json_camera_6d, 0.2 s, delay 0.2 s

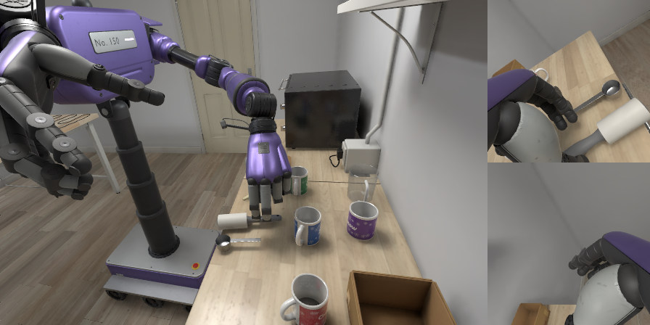R -195 -59 381, 89 44 11, -23 65 -73, 168, tips 26 -19 216, 37 182 218, 7 183 219, -22 184 213, -49 181 180. L 58 146 814, 10 87 48, 1 -48 87, 68, tips 26 -35 218, 41 -129 219, 11 -129 219, -17 -70 116, -37 -68 105. Camera 1482, -10 -87 -48
{"right": {"position": [-0.195, -0.059, 0.381], "rotation": [0.392, -0.621, -0.679, -0.230, 0.649, -0.725], "gripper": 0.168, "thumb": [0.026, -0.019, 0.216], "index": [0.037, 0.182, 0.218], "middle": [0.007, 0.183, 0.219], "ring": [-0.022, 0.184, 0.213], "little": [-0.049, 0.181, 0.180]}, "left": {"position": [0.058, 0.146, 0.814], "rotation": [-0.995, 0.080, 0.057, 0.011, -0.484, 0.875], "gripper": 0.068, "thumb": [0.026, -0.035, 0.218], "index": [0.041, -0.129, 0.219], "middle": [0.011, -0.129, 0.219], "ring": [-0.017, -0.070, 0.116], "little": [-0.037, -0.068, 0.105]}}

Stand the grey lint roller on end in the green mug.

{"right": {"position": [-0.194, -0.059, 0.381], "rotation": [0.392, -0.621, -0.679, -0.229, 0.649, -0.726], "gripper": 0.168, "thumb": [0.026, -0.018, 0.216], "index": [0.037, 0.182, 0.218], "middle": [0.007, 0.183, 0.219], "ring": [-0.022, 0.184, 0.213], "little": [-0.049, 0.181, 0.180]}, "left": {"position": [0.063, 0.176, 0.833], "rotation": [-0.994, 0.086, 0.061, 0.011, -0.491, 0.871], "gripper": 0.052, "thumb": [0.026, -0.043, 0.218], "index": [0.041, -0.119, 0.219], "middle": [0.011, -0.120, 0.219], "ring": [-0.017, -0.071, 0.115], "little": [-0.036, -0.068, 0.105]}}
